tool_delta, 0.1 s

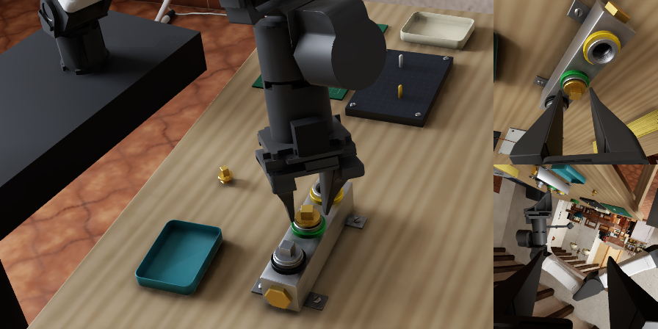R -425 438 560, 90 25 37, -42 24 87, 75. L -5 539 616, 5 95 -32, 98 1 18, 32. Camera 606, -7 61 79, 99 12 0

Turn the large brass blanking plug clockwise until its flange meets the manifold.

R500500500 L498499497487499465500
